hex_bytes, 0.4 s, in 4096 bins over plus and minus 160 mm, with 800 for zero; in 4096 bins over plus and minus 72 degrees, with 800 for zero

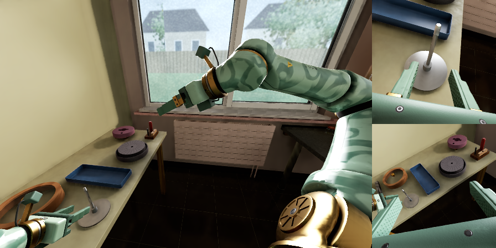R -31 99 366, -72 50 48, 55 -1 83, 110. L -379 450 277, 6 59 81, 100 0 -7, 50. Base. Head -44 23. Camera 553, 0 40 92, 100 0 0

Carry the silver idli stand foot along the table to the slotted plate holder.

8008008008008008000008317BA90C80F7FE805AAE800800800800800
